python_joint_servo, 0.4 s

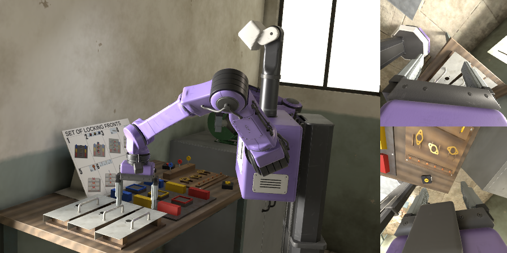R joints 83 135 113 115 -30 -132 31, 187 -595 242, 0 0 -100, 1 -100 0, 82. L joints 152 36 22 116 -32 -68 -35, 450 239 158, 0 0 -100, 100 -4 0, 94. Torso joints 742. Base. Camera 280 1626 667, 2 -98 -19, -100 -3 6
right.servo_j([1.455, 2.349, 1.970, 2.007, -0.520, -2.301, 0.534])
right.gripper.move(0.082)
left.servo_j([2.650, 0.625, 0.389, 2.028, -0.561, -1.187, -0.604])
left.gripper.move(0.094)
torso.move(0.742)
base.move(0.000, 0.000, 0.000)

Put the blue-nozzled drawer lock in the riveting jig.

right.servo_j([1.500, 2.013, 1.847, 1.814, -0.704, -2.216, 0.379])
right.gripper.move(0.070)
base.move(0.000, 0.000, 0.001)
